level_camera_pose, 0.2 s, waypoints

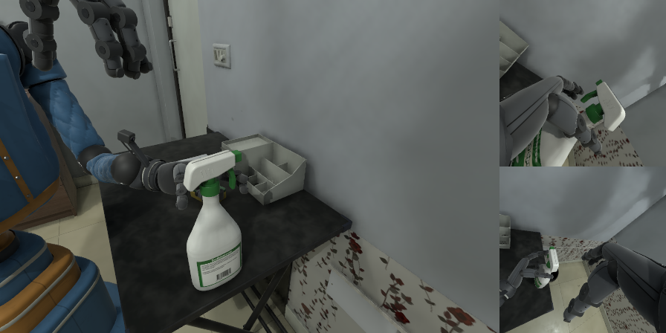R -176 25 284, 0 100 0, 98 0 -21, 96, tips 17 -13 122, 29 106 123, 6 107 125, -18 107 121. L -62 240 345, 55 0 -84, -84 -2 -55, 96, tips 17 11 122, 29 -103 124, 6 -104 125, -13 -40 67. Camera 1178, 0 48 88, 100 0 0
R456506321500600500598500479096t500500500i500500500m500500500r500500500 L485560336555500416416498445096t500500500i500500500m500500500r500500500

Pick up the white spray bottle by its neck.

L485560336555500416416498445088t500494501i500505500m500505500
